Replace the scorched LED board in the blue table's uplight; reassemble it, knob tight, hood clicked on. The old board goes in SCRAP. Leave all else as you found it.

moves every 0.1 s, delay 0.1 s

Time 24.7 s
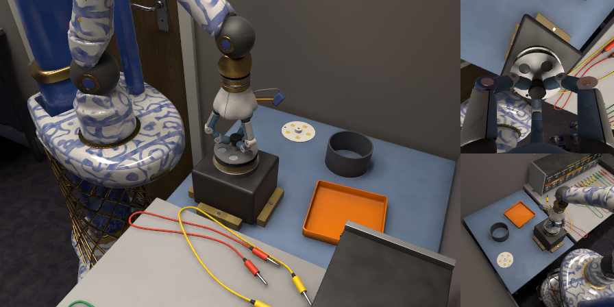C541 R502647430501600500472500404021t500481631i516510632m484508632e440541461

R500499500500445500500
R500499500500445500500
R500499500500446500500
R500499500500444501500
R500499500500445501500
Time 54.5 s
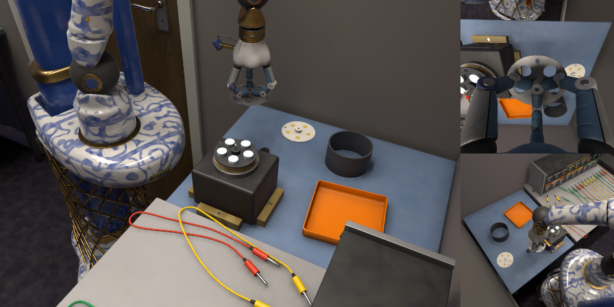C541 R512641476500600499584500554017t500483632i514508632m486507632e441541469

R510518547
R510526542
R509535535
R507543527
R504549519e528517518
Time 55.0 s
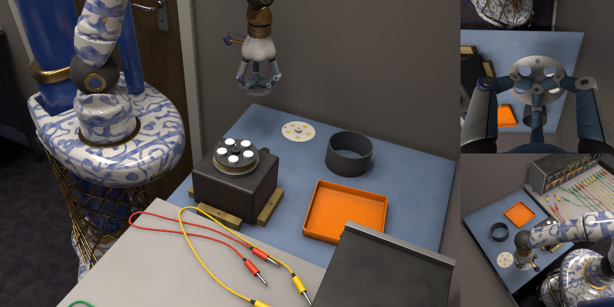C541 R517654499500600499584500554017t500483632i514508632m486507632e456547477

R502551511
R501552504
R500551499
R499545498
R499536499
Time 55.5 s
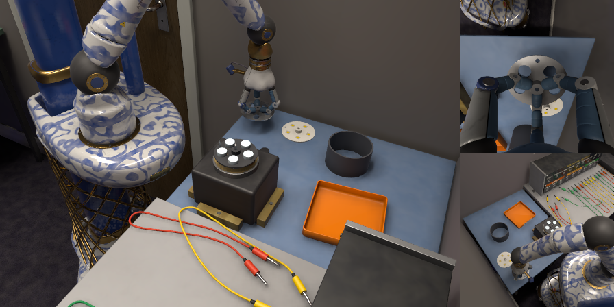C541 R518681503500600500584500554017t500483632i514508632m486507632e470558484

R500523499
R500512499t500504498i494495497m506497497
R500505499
hold
hold
